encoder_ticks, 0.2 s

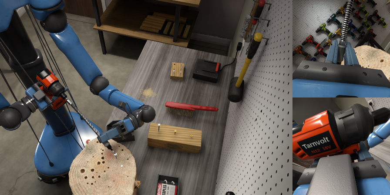R joints -23 25 117 92 -92 -5, 369 146 413, -42 91 0, 76 35 -55, 65. L joints 24 34 73 102 -98 54, 630 228 313, 22 -96 15, -54 -25 -80, 21. Torso joints 738. Base. Camera 1134 203 1214, -55 24 -80, 42 91 -2
1791,2332,3374,3092,1006,1990,65,2326,2437,2878,3204,928,2668,21,738,0,0,2048

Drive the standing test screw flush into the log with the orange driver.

1791,2341,3369,3091,1001,1987,64,2326,2435,2878,3209,931,2679,0,739,0,0,2048
